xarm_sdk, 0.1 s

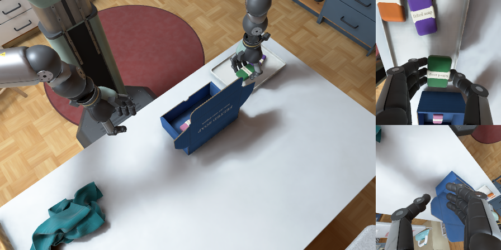R 519 -121 1050, 14 31 -94, -68 72 13, 32, tips 0 -25 145, 23 24 146, 0 24 146, -23 24 147. L 551 368 891, 1 0 -100, 100 -1 1, 41, tips 0 30 145, 23 -29 146, 0 -29 146, -23 -29 146. Base. Camera 1003 -242 1841, -39 28 -88, 64 77 -4
right.set_servo_cartesian([518.7, -120.6, 1050.3, 171.9, 18.1, -139.3])
right.set_gripper_position(214)
right.move_thumb(0.0, -25.4, 144.9)
right.move_index(23.0, 23.7, 146.4)
right.move_middle(0.0, 24.1, 146.3)
right.move_ring(-23.0, 24.0, 147.0)
left.set_servo_cartesian([551.1, 367.6, 891.3, 179.3, 0.0, 89.2])
left.set_gripper_position(277)
left.move_thumb(0.0, 30.1, 144.9)
left.move_index(23.0, -28.6, 146.4)
left.move_middle(0.0, -28.7, 146.4)
left.move_ring(-23.0, -28.9, 146.5)
base.move(0.0, 0.0, 0.0)

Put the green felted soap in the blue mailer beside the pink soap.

right.set_servo_cartesian([518.2, -120.8, 1050.4, 171.9, 18.0, -139.3])
right.set_gripper_position(218)
right.move_thumb(0.0, -25.3, 145.0)
right.move_index(23.0, 23.1, 146.3)
right.move_middle(0.0, 24.7, 147.1)
right.move_ring(-23.0, 24.1, 146.9)
left.set_servo_cartesian([547.5, 358.0, 942.4, 179.6, 0.0, 89.2])
left.set_gripper_position(177)
left.move_thumb(0.0, 16.7, 141.5)
left.move_index(23.0, -21.1, 144.7)
left.move_middle(0.0, -21.1, 144.7)
left.move_ring(-23.0, -22.7, 144.9)
base.move(-0.1, 0.1, 0.0)
